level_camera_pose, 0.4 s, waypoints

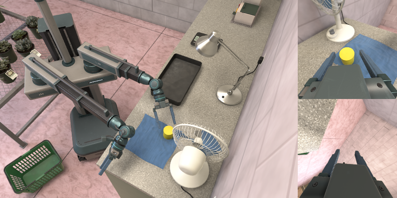R -273 1130 359, -57 54 -62, 14 -68 -72, 50. L 70 1131 616, 24 54 -80, -96 0 -28, 80. Camera 1225, -2 82 58, 100 3 0
R432783340443554438514432428050 L518783404524554420404500472080

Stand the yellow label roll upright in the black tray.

R432784340 L520799397517580442404500472080
